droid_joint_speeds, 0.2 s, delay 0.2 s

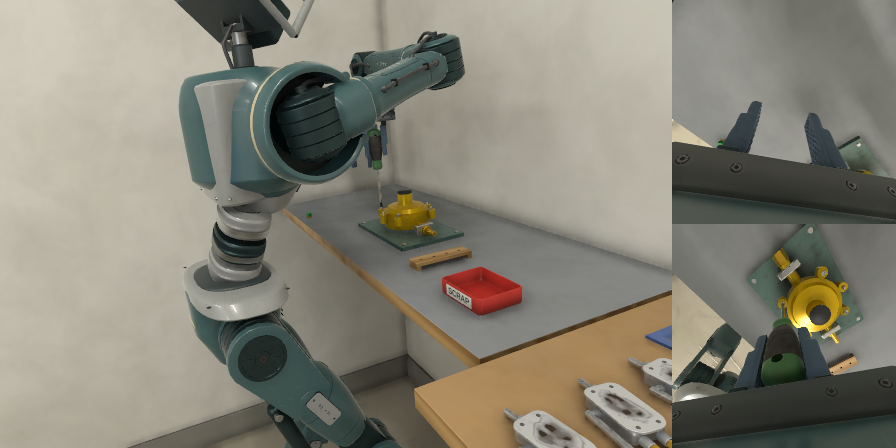R joints 103 -9 -88 79 -77 95 -151, 373 131 211, 1 -3 -100, 86 -51 2, 32. L joints 90 65 -88 88 90 -92 53, 483 402 135, 0 0 -100, 50 -87 0, 50. Torso joints 403. Base. Camera -234 -866 380, 41 87 -29, 88 -45 -11

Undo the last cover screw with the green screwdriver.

[0.07, -0.01, -0.05, -0.04, 0.11, -0.04, 1.42, 1.00, 0.00, 0.00, 0.00, -0.01, 0.00, 0.00, 0.00, 0.54, 0.001, 0.000, 0.000, 0.00]
